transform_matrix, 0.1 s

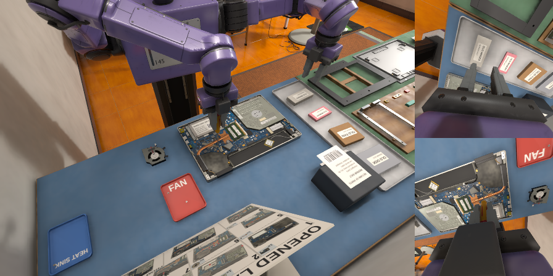R 450 44 930, 0 0 -100, 5 -100 0, 16. L 350 429 923, 0 0 -100, 93 37 0, 34. Base. Camera 846 -97 1390, -60 16 -78, 31 95 -4
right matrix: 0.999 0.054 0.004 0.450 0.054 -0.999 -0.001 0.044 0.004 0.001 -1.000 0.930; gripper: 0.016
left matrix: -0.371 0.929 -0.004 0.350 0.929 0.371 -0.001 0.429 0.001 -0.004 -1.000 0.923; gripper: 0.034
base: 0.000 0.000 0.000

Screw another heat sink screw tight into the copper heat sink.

right matrix: 0.772 -0.635 0.002 0.451 -0.635 -0.772 -0.003 0.044 0.004 0.001 -1.000 0.928; gripper: 0.000
left matrix: -0.371 0.929 -0.005 0.350 0.929 0.371 -0.001 0.429 0.000 -0.005 -1.000 0.922
